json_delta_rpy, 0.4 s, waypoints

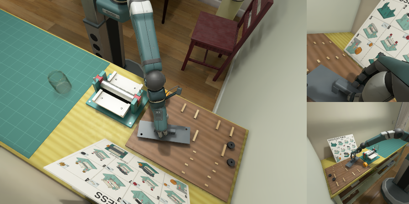R 627 -538 78, 30 12 -95, 36 -93 0, 11, tips 15 35 124, 20 60 125, 4 61 125. Base. Camera 632 -799 790, -14 44 -89, 88 47 9

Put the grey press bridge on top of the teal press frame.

{"arm": {"position": {"x": -0.8, "y": 0.0, "z": 10.3}, "rotation": {"roll": -0.1, "pitch": 0.1, "yaw": -0.1}, "grip": 0.00, "thumb": {"thumb_x": 3.4, "thumb_y": 28.7, "thumb_z": -12.8}, "index": {"index_x": -0.3, "index_y": -17.5, "index_z": -7.0}, "middle": {"middle_x": 0.6, "middle_y": -11.0, "middle_z": -5.1}}, "base": {"forward": -0.1, "left": 0.0, "turn_left": 0.0}}
